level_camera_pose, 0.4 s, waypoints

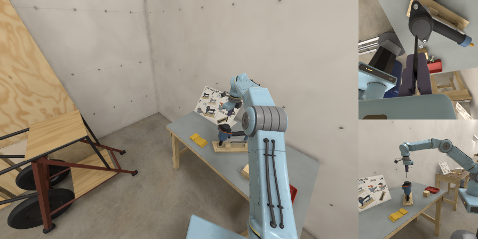R 317 437 603, 0 100 -1, 80 1 60, 4. Camera 1583, 0 63 78, 100 0 0
R579609401500600499580501560004

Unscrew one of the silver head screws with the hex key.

R575616409500600499600500498000
